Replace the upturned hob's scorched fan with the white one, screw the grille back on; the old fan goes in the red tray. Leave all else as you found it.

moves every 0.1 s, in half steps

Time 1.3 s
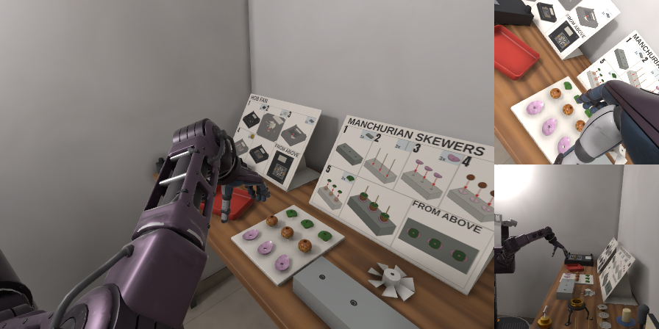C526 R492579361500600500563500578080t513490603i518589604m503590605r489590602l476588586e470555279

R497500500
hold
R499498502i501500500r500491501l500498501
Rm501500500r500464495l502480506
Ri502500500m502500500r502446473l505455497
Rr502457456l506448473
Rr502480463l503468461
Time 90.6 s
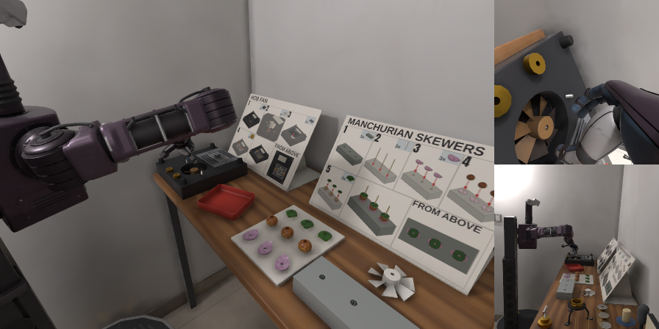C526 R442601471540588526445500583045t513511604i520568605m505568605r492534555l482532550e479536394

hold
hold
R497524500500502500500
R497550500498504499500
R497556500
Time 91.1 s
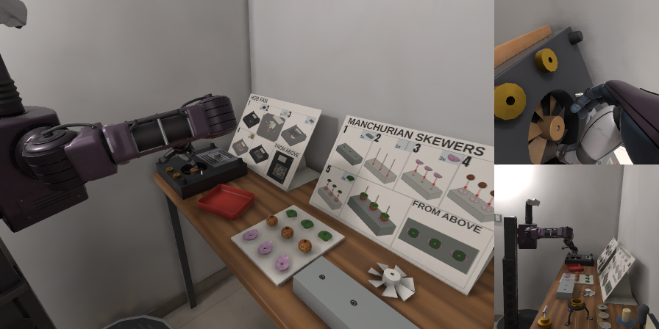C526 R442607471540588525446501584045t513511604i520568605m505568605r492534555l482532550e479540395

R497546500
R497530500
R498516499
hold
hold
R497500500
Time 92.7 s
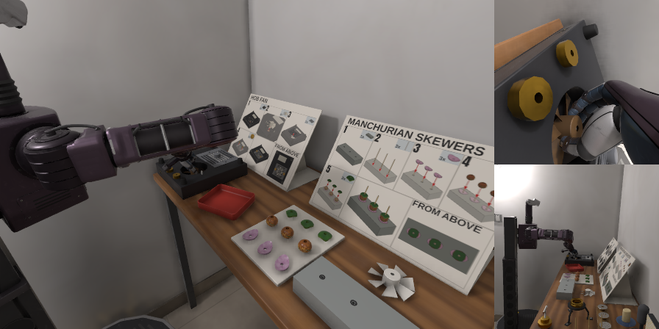C526 R442613471540588525446501584024t513521604i520557605m505558605r492534552l483533547e479546396

Rr500500498l500500498
hold
Rr500500498l500500498
R497498500
R497486500
R497472500r500501498l500501499
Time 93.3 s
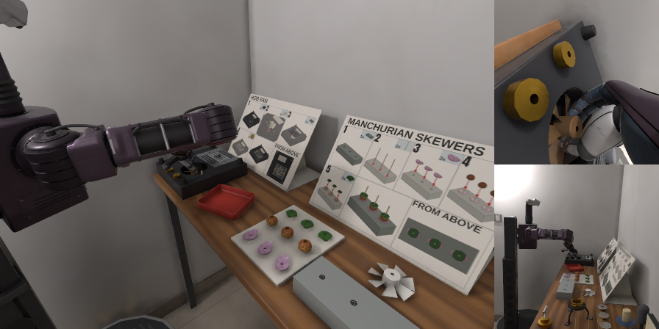C526 R442611471540588525446501584024t512520604i520557605m506558605r492534549l482533544e479545396

R498462499
R498456499e498462496
R497444500e497452495
R497438500r499501499l500501499e497450492
R497456500e497468495
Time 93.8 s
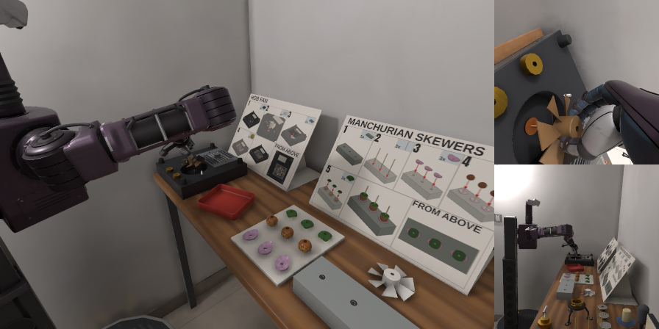C526 R442598471540588525446501584024t512520604i520557605m506558605r491535547l482535543e478534394

Re498484496
hold
hold
hold
R520498467500502500500
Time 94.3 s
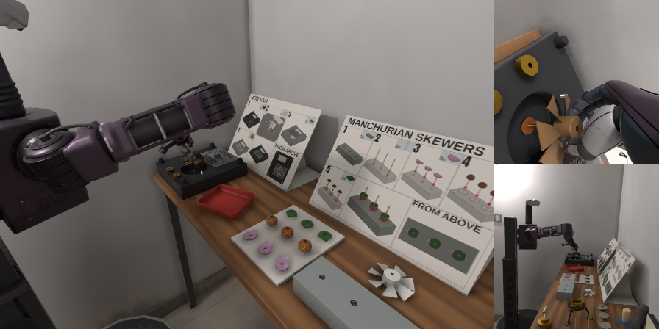C526 R442598470540588525446501584024t512520604i520557605m506558605r491535547l482535543e478533394

R544498435
R557498420500502503500
R556500419500502503500
R553500422499502502500
R555500423499502502500e514498394
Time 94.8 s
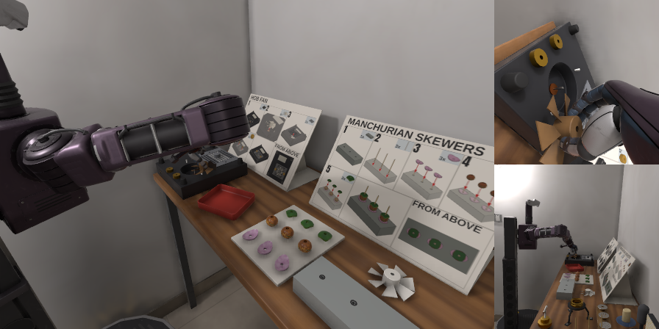C526 R457597450539589525448499585024t512520604i520557605m506558605r491535547l482535543e486535370

R556500422e507508390
R555498420499502502500e501524385
R555498420499504502500e492536386
R552504426e486536390
R541528443499502502500e485536422
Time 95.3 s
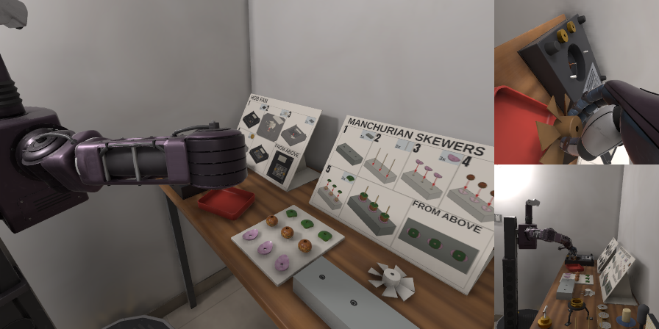C526 R471598430538589524450498586024t512520604i520557605m506558605r491535547l482535543e485541341

R527548462t504526491r500501500e489534457
R513540482
R504516495
hold
hold
hold
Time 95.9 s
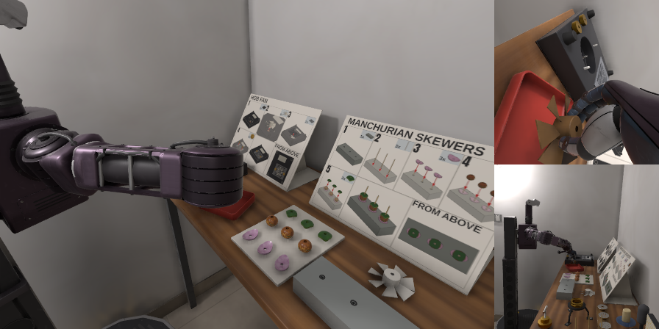C526 R474605426538590523450499587024t513520604i520557605m506558605r491536547l482535543e484545335

hold
R499500502
hold
R499500502
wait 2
R506516500498500499500
R511530499497500497500
R508536499t502527491
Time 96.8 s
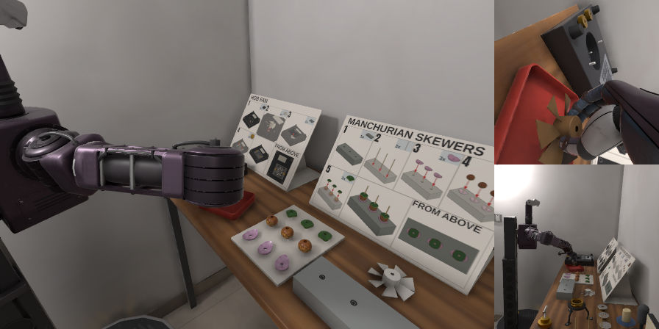C526 R476609426539590522450500587024t513520604i520557605m506558605r491536547l482535543e484546336

R503532500
R497532500
R497530500
R497522500
R497514500
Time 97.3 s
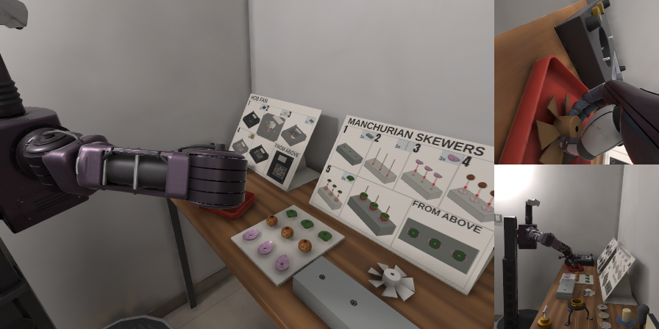C526 R476616426539590522450500587024t513520605i520557605m506558605r491536547l482535543e485549338

hold
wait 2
Rt501514496i499493498m500493497
Rt501500500i500499500m500499500
Rt500498500i500502500m500502500
Rt500496500i500504500m500504500
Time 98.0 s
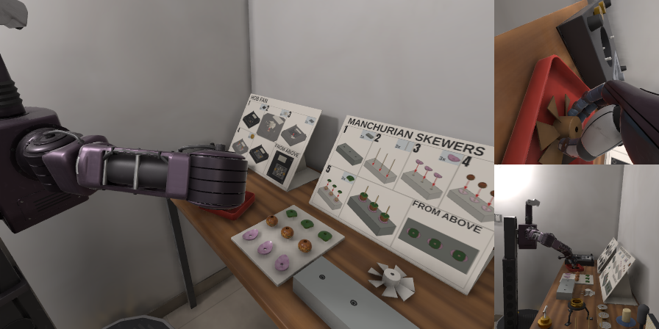C526 R476617426539590522450500587028t513518605i520558606m506558606r491536547l482535543e485549338

Rt500491500i500511500m500511500r500500501l500500501
Rt500491500i500510500r500500503l501498502
Rt500494500i500506500m500506500r500499503l500498504
Rt500499500r500498505l500499503
Rr500499503l500500502
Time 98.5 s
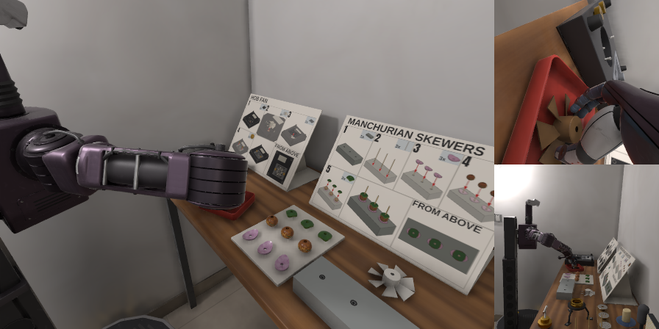C526 R476617426539590522450500587046t513509605i520568606m506569606r492535551l482533546e485549338

Rr500500503l500501503
Rr500500502
Rl500500501
Rr500500501l500500501
Rr500500501
Rl501500501
R499494502
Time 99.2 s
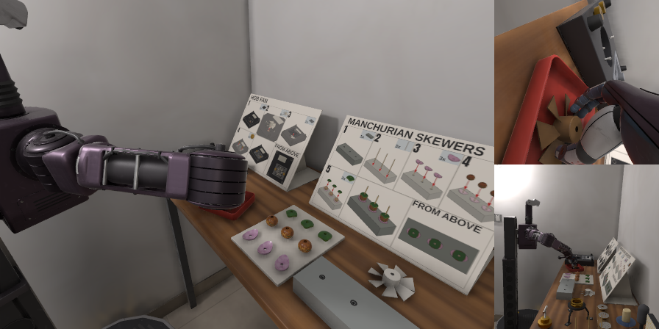C526 R476617426539590522450500587045t513510605i520568606m506569606r492534555l482533549e485549338

R499468502500502500500r500499501
R500440500500506500500l500499501
R506428492500508500500
R517432483498512499500
R542448463500518497500
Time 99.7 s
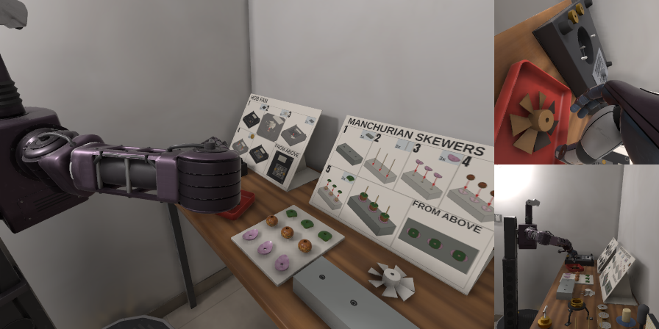C526 R479602423541589519457501590045t513510605i520568606m506569606r492533556l482532550e483546333

R565468445500524497500
R577486437500526497500
R580496434500526497500
R581500432500526497500
R581500432500526497500
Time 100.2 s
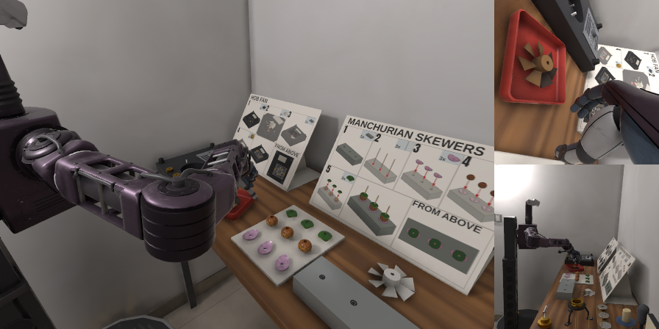C526 R500599406545589509478501598045t513510605i520568606m506569606r492533556l482532550e475550317

R583498434498526496500e470522464
R583500434498526496500
R581500435500526497500
R581500432500528497500
R581498432500528497500
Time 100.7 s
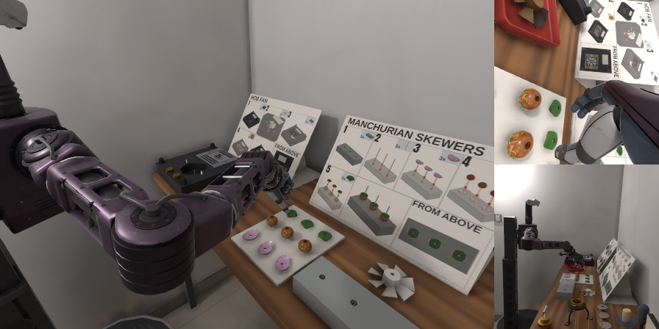C526 R522599388548588498502501600045t513510605i520568606m506569606r492533556l482532550e469554309

R581498432498526496500
R581498435498526496500
R583500434500528497500e502506504
R581498435500526497500
R581498435498526496500
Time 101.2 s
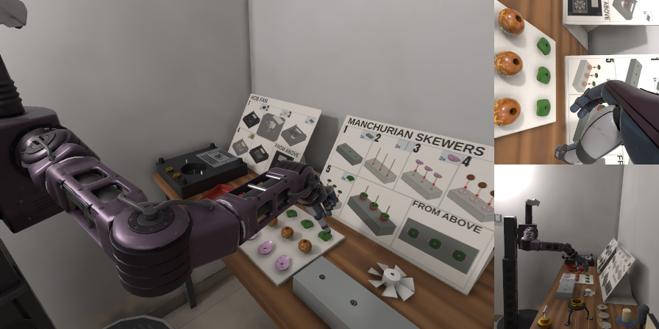C526 R544599370548587487525501597045t513510605i520568606m506569606r492533556l482532550e469555309

R581498435498526496500
R583498434498528496500
R584498435500528497500
R580502437500526497500
R568520448498526496500
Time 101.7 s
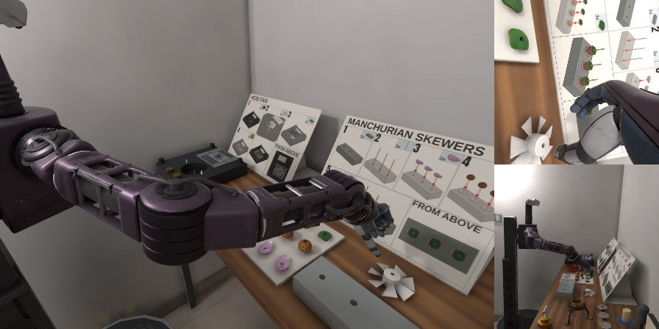C526 R565600352544586476547501588045t513510605i520568606m506569606r492533556l482532550e474551316

R552536460500526494500
R528528479498516496500
R510510495
hold
hold
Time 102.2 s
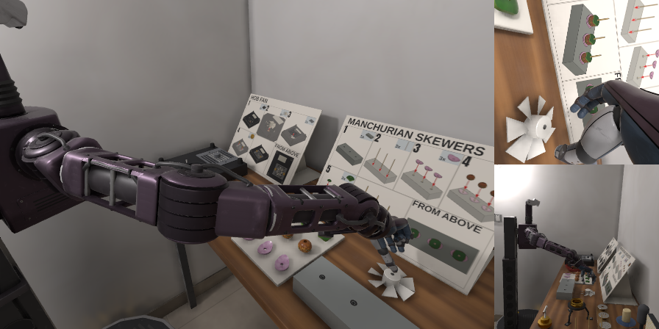C526 R570605347543585471555500583045t513510605i520568606m506569606r492533556l482532550e478549322

hold
hold
R495498503
hold
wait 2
R497526500
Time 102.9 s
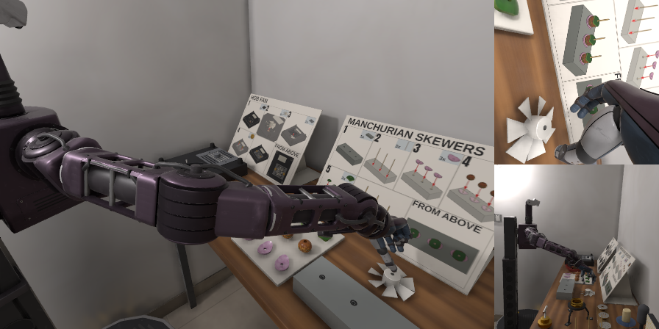C526 R570605348544585471555500583045t513510605i520568606m506569606r492533556l482532550e478549322

R497552497500502500500
R497556497
R497548500
R496530502
R496514502
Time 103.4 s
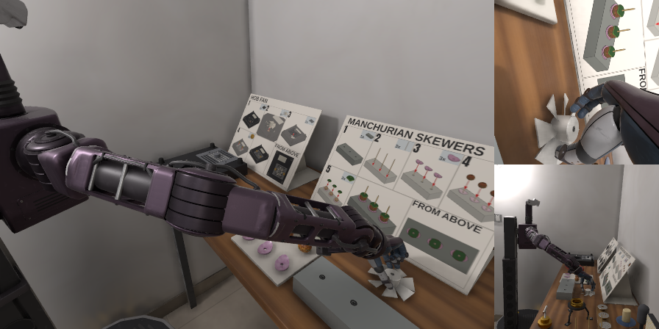C526 R571617347543585470556500583045t513510605i520568606m506569606r492533556l482532550e480551327

hold
hold
R496498502
Rt500512500i500488500m500488500
hold
